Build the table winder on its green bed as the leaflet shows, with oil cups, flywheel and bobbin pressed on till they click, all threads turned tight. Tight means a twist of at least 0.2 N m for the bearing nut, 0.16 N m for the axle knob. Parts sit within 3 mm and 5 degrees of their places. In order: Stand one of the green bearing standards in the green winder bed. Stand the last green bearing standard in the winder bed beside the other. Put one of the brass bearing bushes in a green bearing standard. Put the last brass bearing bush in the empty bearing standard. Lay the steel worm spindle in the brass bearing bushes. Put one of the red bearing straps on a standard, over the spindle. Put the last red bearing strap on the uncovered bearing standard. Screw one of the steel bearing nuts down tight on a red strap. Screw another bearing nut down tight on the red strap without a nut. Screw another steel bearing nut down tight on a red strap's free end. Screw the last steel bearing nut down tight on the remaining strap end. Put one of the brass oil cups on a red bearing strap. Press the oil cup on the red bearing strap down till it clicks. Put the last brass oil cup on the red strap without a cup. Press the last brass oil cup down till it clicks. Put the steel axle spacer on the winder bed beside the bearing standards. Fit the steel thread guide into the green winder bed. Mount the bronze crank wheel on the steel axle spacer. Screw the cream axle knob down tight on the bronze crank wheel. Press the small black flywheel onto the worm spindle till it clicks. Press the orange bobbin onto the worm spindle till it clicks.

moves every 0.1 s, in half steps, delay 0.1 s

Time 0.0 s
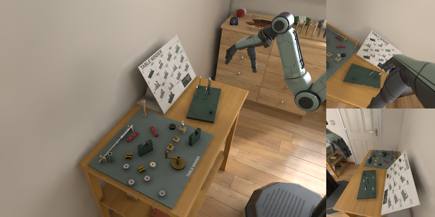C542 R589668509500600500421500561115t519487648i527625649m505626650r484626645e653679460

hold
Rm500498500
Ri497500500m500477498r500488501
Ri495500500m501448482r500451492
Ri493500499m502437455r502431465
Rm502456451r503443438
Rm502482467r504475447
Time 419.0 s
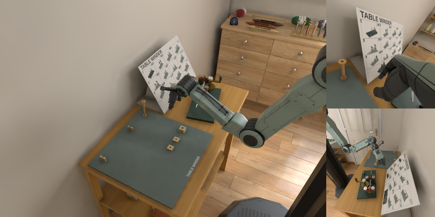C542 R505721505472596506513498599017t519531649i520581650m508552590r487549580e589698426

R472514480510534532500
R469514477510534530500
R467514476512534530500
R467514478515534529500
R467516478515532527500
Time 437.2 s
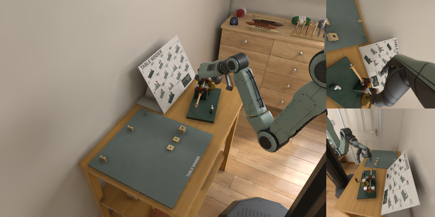C542 R553693515517581556405498531046t520511649i520601650m508552590r487548579e608703425

done
